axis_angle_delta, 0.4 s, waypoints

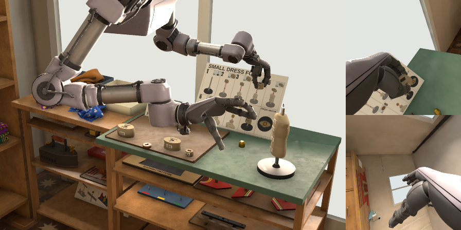R 381 -298 401, 80 -52 -32, 58 49 65, 96, tips 15 -12 123, 26 105 124, 5 106 125, -16 106 122, -40 102 103. L 364 484 279, 1 1 -100, -64 -77 -2, 24, tips 15 -27 124, 22 -66 125, 5 -66 125, -12 -43 56, -28 -41 51. Base. Camera 526 -1415 896, -26 89 -38, 96 28 2

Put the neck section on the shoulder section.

right position: 0.0 0.0 0.0; rotation: 0.29 0.92 -0.28 0.2; index: 0.0 0.0 0.0; ring: 0.0 0.0 0.0
left position: 8.8 1.1 5.9; rotation: -0.06 0.05 -1.00 10.4; gripper: 0.9; thumb: 0.3 -2.6 -0.9; index: -0.1 1.5 -0.5; middle: 0.0 1.3 -0.5; ring: 0.0 0.0 0.0; little: 0.0 0.0 0.0
base: 0.0 0.0 0.0
